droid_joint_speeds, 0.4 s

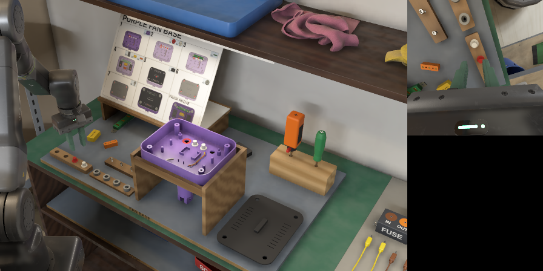R joints -2 44 92 -1 44 -36, 539 -46 885, -1 -1 -100, -62 78 0, 26. Torso joints 482. Camera -757 -458 1908, 79 1 -61, 1 -100 -1

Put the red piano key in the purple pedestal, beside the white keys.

[-0.09, 0.16, 0.01, -0.02, -0.17, 0.05, 0.76, 0.000]
